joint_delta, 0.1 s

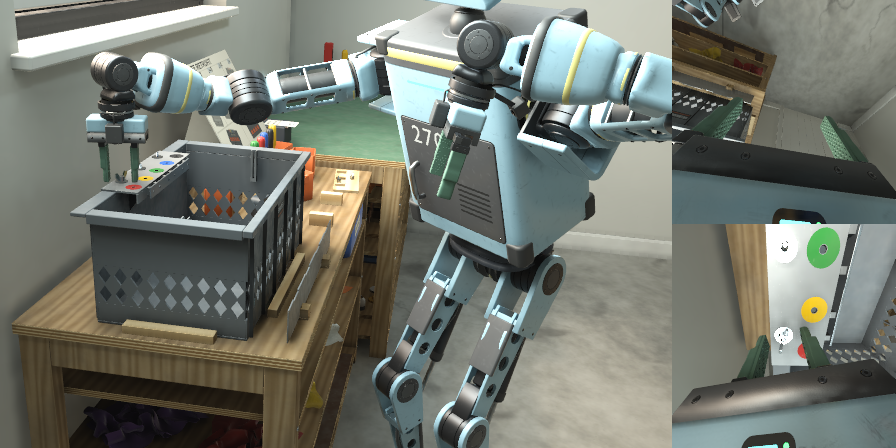R joints 93 26 -38 46 47 -108 -53, 645 -372 253, 0 0 -100, -86 52 1, 44. L joints 143 66 -99 132 -72 86 -152, 367 249 383, 16 -13 -98, 62 78 0, 110. Torso joints 458. Base. Camera 1143 991 703, -57 -74 -36, -80 60 5

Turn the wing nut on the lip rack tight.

R506512468505535510208500 B500500500
